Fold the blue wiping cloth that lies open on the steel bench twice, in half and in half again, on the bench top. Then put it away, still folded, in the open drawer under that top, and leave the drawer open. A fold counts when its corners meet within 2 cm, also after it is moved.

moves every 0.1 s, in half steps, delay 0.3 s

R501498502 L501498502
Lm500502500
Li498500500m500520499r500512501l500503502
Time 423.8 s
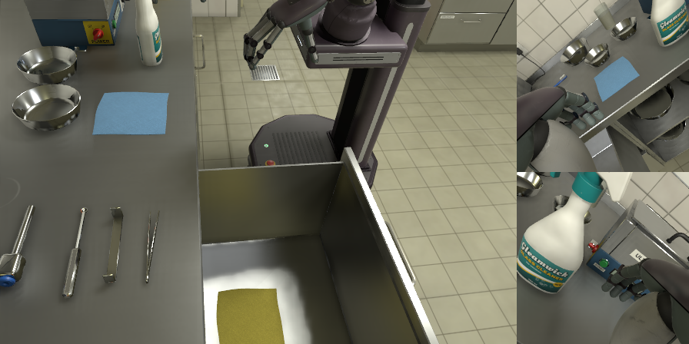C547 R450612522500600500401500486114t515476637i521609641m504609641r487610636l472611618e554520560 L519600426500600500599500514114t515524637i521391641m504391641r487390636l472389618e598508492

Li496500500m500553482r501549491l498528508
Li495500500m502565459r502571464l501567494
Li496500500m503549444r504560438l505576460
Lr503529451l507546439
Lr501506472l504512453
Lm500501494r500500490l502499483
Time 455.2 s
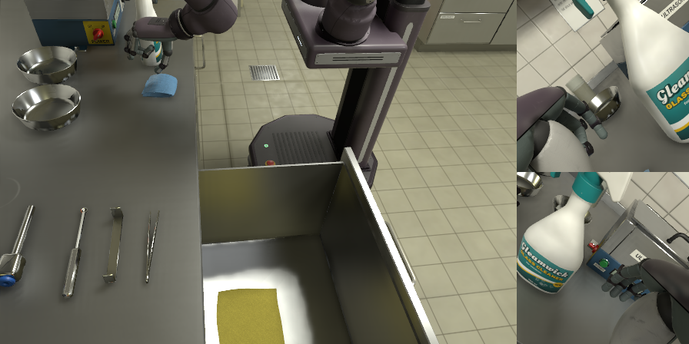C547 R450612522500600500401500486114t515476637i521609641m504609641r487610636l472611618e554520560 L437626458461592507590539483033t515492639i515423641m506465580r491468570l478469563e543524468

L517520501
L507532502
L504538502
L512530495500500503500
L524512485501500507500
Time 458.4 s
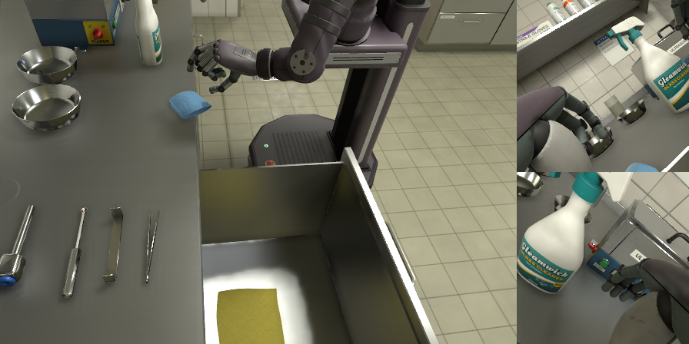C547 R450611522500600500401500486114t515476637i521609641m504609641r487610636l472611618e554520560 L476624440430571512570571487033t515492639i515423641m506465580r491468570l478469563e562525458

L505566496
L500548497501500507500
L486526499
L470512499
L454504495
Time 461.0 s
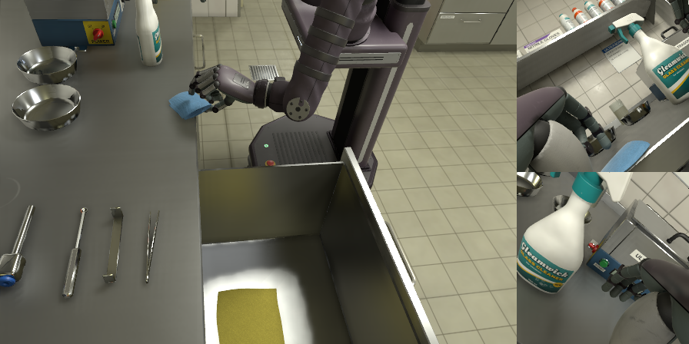C547 R450612522500600500401500486114t515476637i521609641m504609641r487610636l472611618e554520560 L472635437423562514561579488025t515493639i515440641m506465580r491468570l478469563e555540447

L506498500t500501500i500505500
L507500502t500501500i500505500
Lt500501500i500506499
Lt500501500i500506499
L504498502t500497500i500503498r500500499l500500499
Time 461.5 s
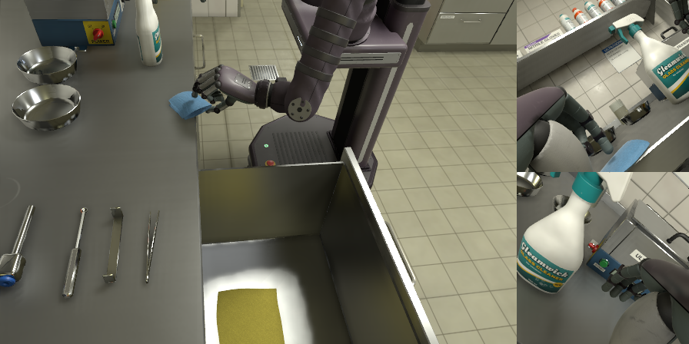C547 R450612522500600500401500486114t515476637i521609641m504609641r487610636l472611618e554520560 L473635437423562514561579488023t515494639i515448641m506465580r491468570l478469563e556540447

Li500502500l500499500
Lt500496500
Lt500496500
Lt500496500r500500501
Lt500496500l500501500
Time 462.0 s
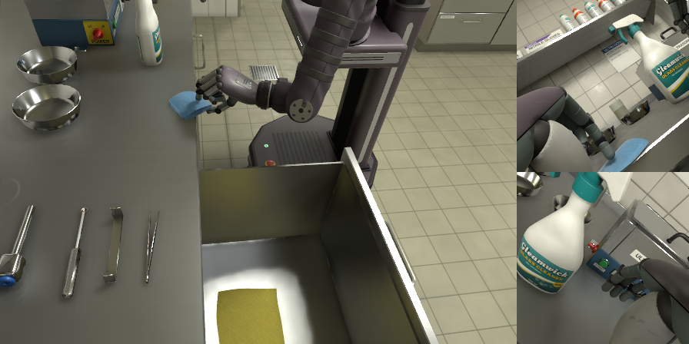C547 R450612522500600500401500486114t515476637i521609641m504609641r487610636l472611618e554520560 L473635437423562514561579488018t515493639i516454639m506465580r491468570l478469562e556540447

Lt500494500i500504500
Lt500493500
Lt500492500
Lt500493500
Lt500493500
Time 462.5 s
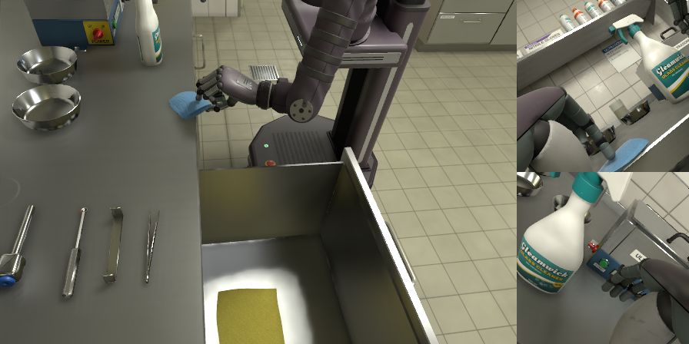C547 R450612522500600500401500486114t515476637i521609641m504609641r487610636l472611618e554520560 L474635437423562514561579488012t515487639i515455640m506465580r491468570l478469563e556540447

Lt500493500
Lt500492500
Lt500492499i500502499
Lt501494499i501505498r500500499
Lt501490498i502511496m500500498r500500498l500499498
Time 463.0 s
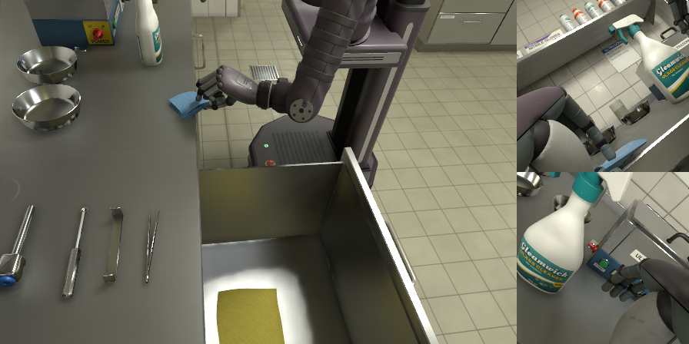C547 R450612522500600500401500486114t515476637i521609641m504609641r487610636l472611618e554520560 L474635437423562514561579488003t515479640i515456642m506465580r491468571l478469563e556540447

Lt502487497i503515493m500500496r500500496l500500497
Lt502486497i503515493l500499497
Lt501485497m500500496r500500496l500499497
Lm500500496r500499496l500499497
Li501515493m500500496l500499497
Lm500500496r500499497l500499497
L508482501499498490500m500500496r500499497l500499497
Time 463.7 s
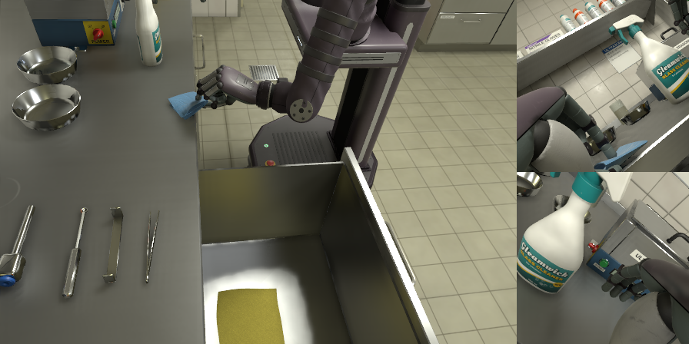C547 R450612522500600500401500486114t515476637i521609641m504609641r487610636l472611618e554520560 L473635437422562514560579488001t515476640i517455642m506465576r491468566l478468559e556540447

L520454499495494476500m500500496r500499497l500499497
L530440495493492464500m500499496r500499497l500499497
L539444490492490457500m500499497r500499497
L546464476493490456500m500499497r500499498l499499499
L551480461495488454500m500499498r500498499
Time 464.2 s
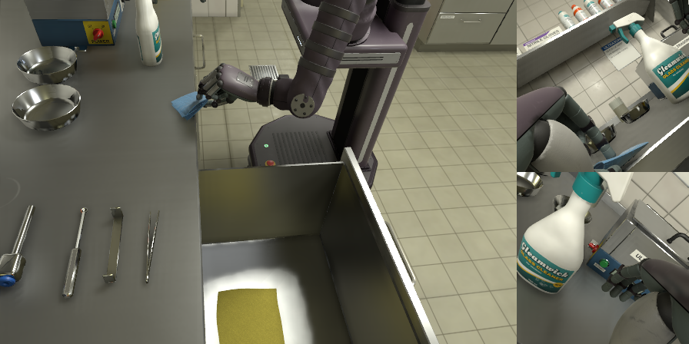C547 R450612521500600500401500486114t515476637i521609641m504609641r487610636l472611618e554520560 L475633436426566513565576489001t514476640i515456642m507464570r491466561l478466554e557536449

L559490443495488454500
L566494430496488453500
L573494416496488453500
L576496408496486453500
L579496402498486454500t502485496
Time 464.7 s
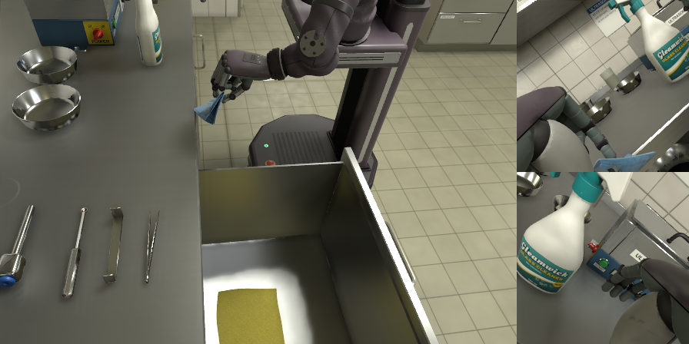C547 R450612522500600500401500486114t515476637i521609641m504609641r487610636l472611618e554520560 L486627430450586505586550492001t514476640i515457642m507462566r491464558l477465552e565520464

L581498401498486454500
L581498404499488456500
L579500411499488459500
L577508418501488462500
L575520422501490465500
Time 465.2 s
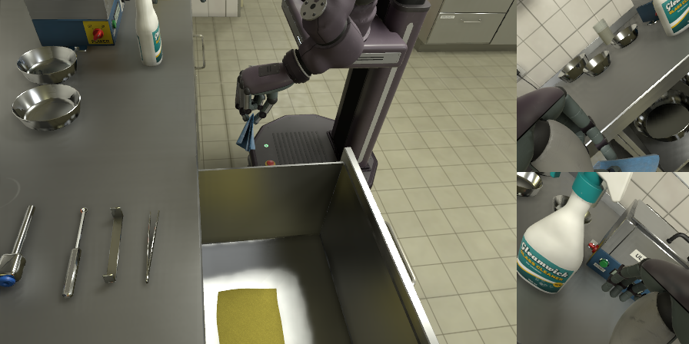C547 R450612522500600500401500486114t515476637i521609641m504609641r487610636l472611618e554520560 L505628407485599500599515501001t514476640i515457641m507462566r491463558l477465552e565518467

L575536425501490465500
L575550427501490467500
L576562429502490469500
L576570429502490472500
L561558445502492477500
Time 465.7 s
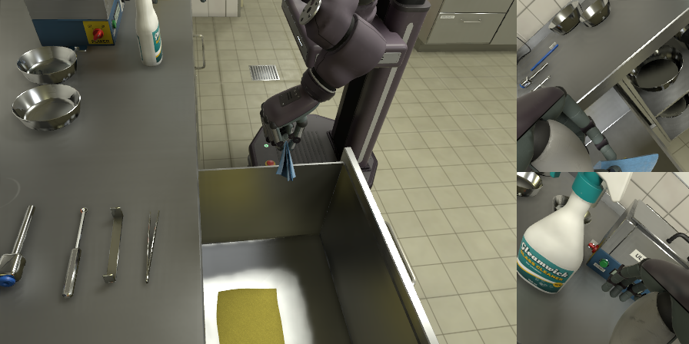C547 R450612522500600500401500486114t515476637i521609641m504609641r487610636l472611618e554520560 L521631391510600501599490508001t514476640i515457641m507462566r491463558l477465552e560523462

L536534469
hold
L504500502499500498500
hold
hold
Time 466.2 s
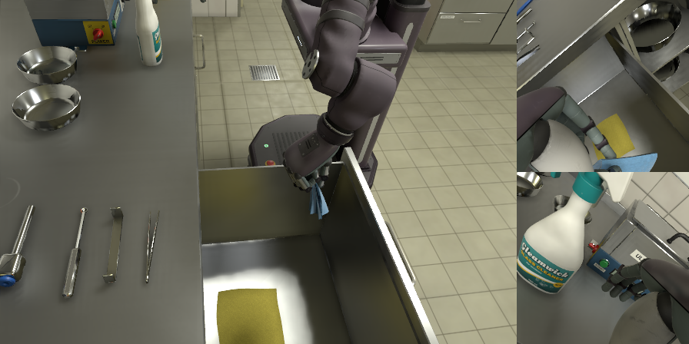C547 R450612521500600500401500486114t515476637i521609641m504609641r487610636l472611618e554520560 L536643377528596505595472514001t514476640i515457641m507462566r491463558l477465552e553535452

hold
hold
hold
hold
hold
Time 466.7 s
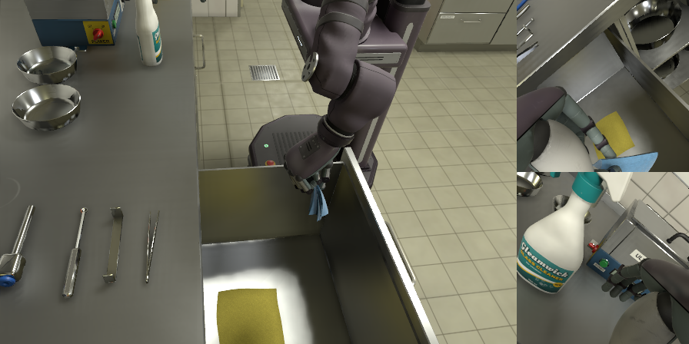C547 R450612522500600500401500486114t515476637i521609641m504609641r487610636l472611618e554520560 L536644377529596504595471514001t514476640i515457641m507462566r491463558l477465552e553535452

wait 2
L506544500501500492500
L509590498501500483500
L510628496504500478500
L512634495503500479500
L513632497501500480500
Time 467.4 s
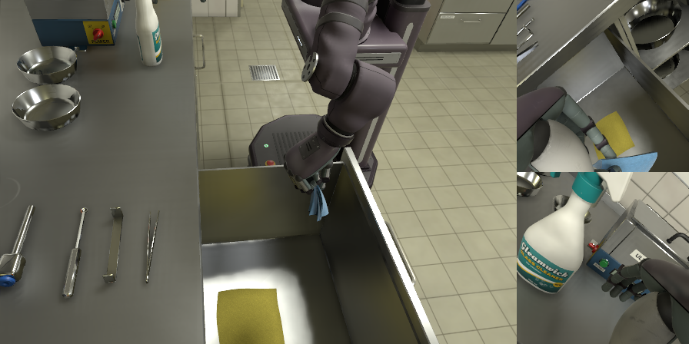C547 R450611522500600500401500486114t515476637i521609641m504609641r487610636l472611618e554520560 L536645377529596504594470514001t514476640i515457641m507462566r491463558l477465552e552535451

L513628500501500483500
L514626498500500484500
L516624500501500486500
L520624499501500489500
L521622500501500489500
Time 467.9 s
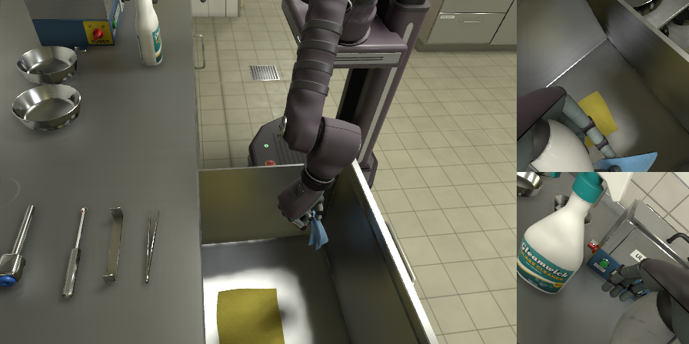C547 R450612522500600500401500486114t515476637i521609641m504609641r487610636l472611618e554520560 L539673376544590507589456513001t514476640i515457641m507462566r491463558l477465552e543554443

L521618500501502492500
L520612501499502493500
L513600500
L506588500499500498500
L494574500
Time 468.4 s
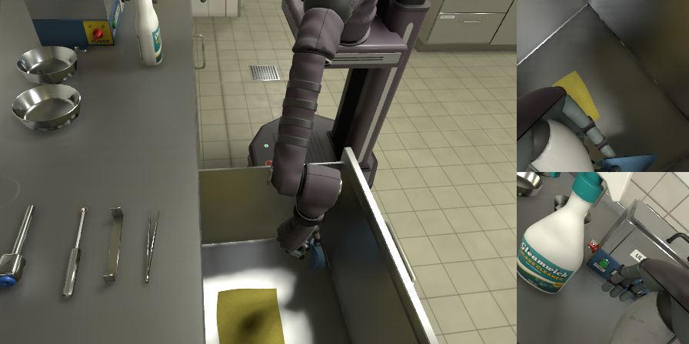C547 R450612522500600500401500486114t515476637i521609641m504609641r487610636l472611618e554520560 L544702376553585508584447512001t514476640i515457641m507462566r491463558l477465552e539581436

L486564499
L477556498
L473548499
L472544498
L473538497
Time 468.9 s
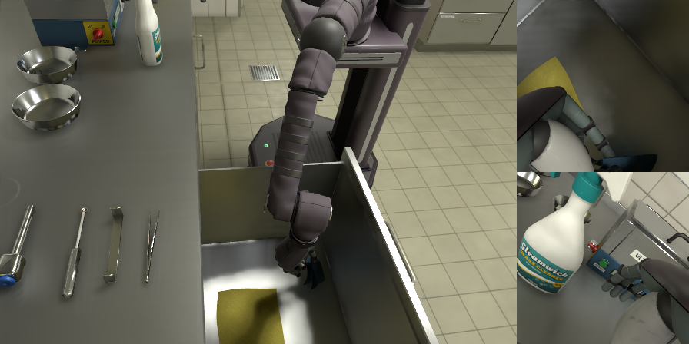C547 R450612522500600500401500486114t515476637i521609641m504609641r487610636l472611618e554520560 L544719375554584508583446512001t514476640i515457641m507462566r491463558l477465552e540595436

L473534497
L475528498
L479518500
L489508502500500500500
hold
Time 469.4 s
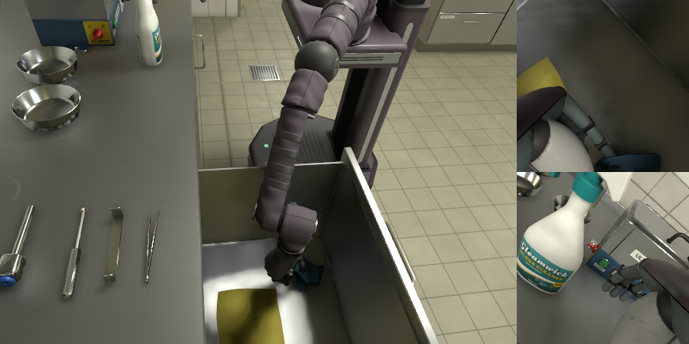C547 R450612522500600500401500486114t515476637i521609641m504609641r487610636l472611618e554520560 L538730374554584508583446512002t514476640i515457641m507462566r491463558l477465552e539611439

hold
hold
L504494502498500501500t502485497i502513494
L508490503498500504500t502491498i501503496m500501502r500502502l501501502
L508488503t501504499i499484499m500502508r500504508l501502505
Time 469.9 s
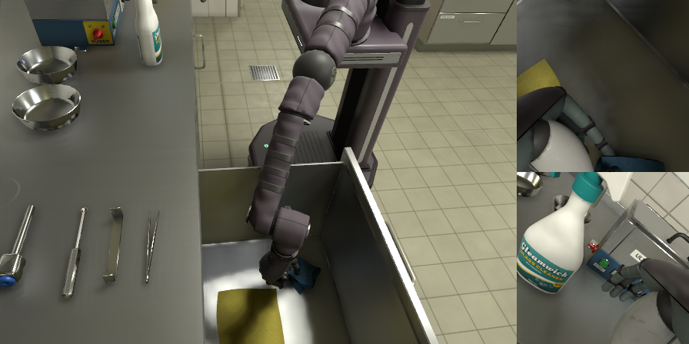C547 R450612522500600500401500486114t515476637i521609641m504609641r487610636l472611618e554520560 L536731374554584508583445512002t514477640i515456642m507462566r491463558l477465552e539614440

L507488502500500506500t501513500i498467501m500501509r500502509l501504508
L501488502500500506500t501517500i499472499m500501505r500501508l501503507
L497490500498500507500t501511500i501483499m500500503r500501506l500501505
L489492499498500507500t500504500m500501506l500500503
L483492499498500507500i501499500
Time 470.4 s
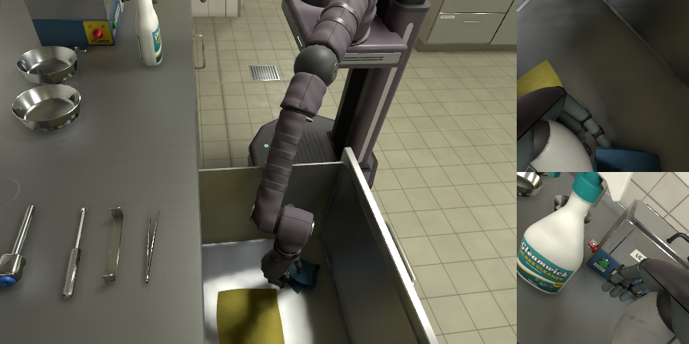C547 R450612522500600500401500486114t515476637i521609641m504609641r487610636l472611618e554520560 L537730374552585508584447512020t515484640i514433642m507464574r491466566l478468559e539611438

L480490499500500506500i500501500
L482486500500500506500t500505500i500496500
L487474500
L493456501
L496434501e486438496
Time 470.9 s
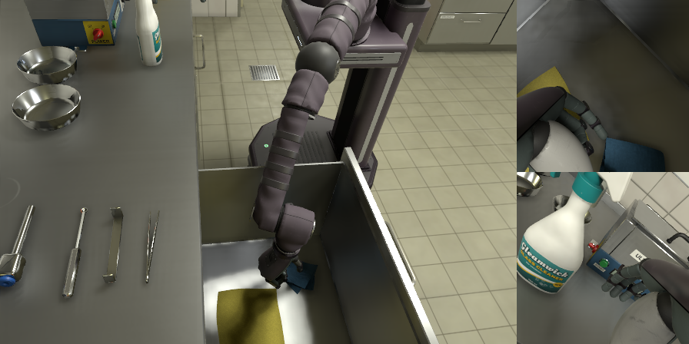C547 R450612522500600500401500486114t515476637i521609641m504609641r487610636l472611618e554520560 L533729373548587507586451513031t515491640i515425640m507465580r491468571l478469563e540608438

L498416501e485422497
L501406502e489412499
L504402502500500503500e496408501
L505400503
L507396505500500506500
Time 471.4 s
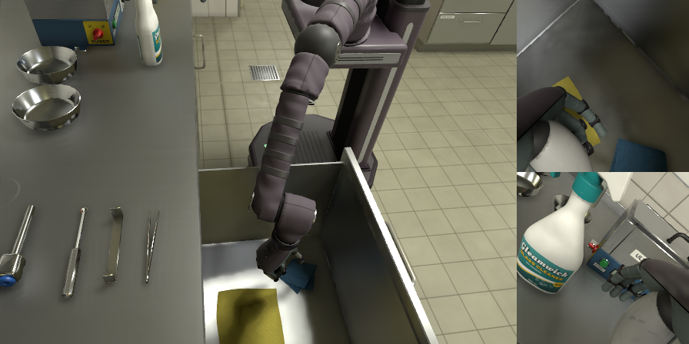C547 R450611522500600500401500486114t515476637i521609641m504609641r487610636l472611618e554520560 L532717373547588507587452513038t515496640i515421640m507465580r491468571l478469563e538598437

L508394506500500506500
L511392506499500508500
L511388506499500508500
L514384507499500508500
L515380508499500511500
